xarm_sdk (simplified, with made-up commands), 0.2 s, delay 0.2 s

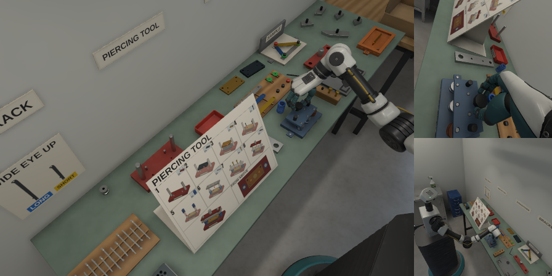R 557 -403 75, 0 0 -100, 62 79 0, 30, tips 16 24 124, 24 70 125, 6 69 125, -10 41 58, -22 40 53. Base. Camera 397 401 917, 35 -46 -82, -82 -58 -2
arm.set_servo_cartesian([557.3, -402.5, 75.2, 180.0, -0.3, 142.0])
arm.set_gripper_position(267)
arm.move_thumb(15.8, 24.3, 124.3)
arm.move_index(24.2, 69.7, 125.4)
arm.move_middle(5.9, 69.1, 125.4)
arm.move_ring(-9.5, 40.9, 58.0)
arm.move_little(-21.8, 40.4, 52.7)
base.move(0.0, 0.0, 0.0)

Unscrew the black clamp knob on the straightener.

arm.set_servo_cartesian([555.3, -401.9, 75.0, 180.2, -0.4, 101.4])
arm.set_gripper_position(323)
arm.move_thumb(15.9, 21.5, 124.3)
arm.move_index(24.2, 72.7, 125.4)
arm.move_middle(5.8, 73.1, 125.4)
arm.move_ring(-9.5, 39.9, 62.0)
arm.move_little(-22.0, 40.1, 55.7)
base.move(-0.1, -0.1, 0.0)
